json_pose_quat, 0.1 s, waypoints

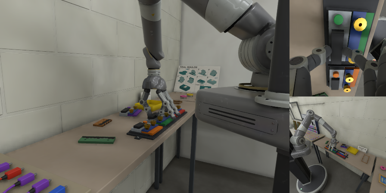R 526 48 856, -2 -2 -100, -84 -53 3, 23, tips 0 -26 176, 30 106 172, 0 20 177, -30 104 172. Base. Camera -231 546 1085, 85 -50 -17, -50 -86 1
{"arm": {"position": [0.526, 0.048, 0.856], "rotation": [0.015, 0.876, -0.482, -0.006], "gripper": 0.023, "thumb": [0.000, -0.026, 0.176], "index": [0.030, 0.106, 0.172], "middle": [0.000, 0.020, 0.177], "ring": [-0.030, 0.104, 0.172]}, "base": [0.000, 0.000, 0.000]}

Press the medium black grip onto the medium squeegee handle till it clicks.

{"arm": {"position": [0.527, 0.048, 0.854], "rotation": [0.014, 0.878, -0.479, -0.006], "gripper": 0.009, "thumb": [0.000, -0.022, 0.175], "index": [0.030, 0.112, 0.167], "middle": [0.000, 0.015, 0.176]}, "base": [0.000, 0.000, 0.001]}
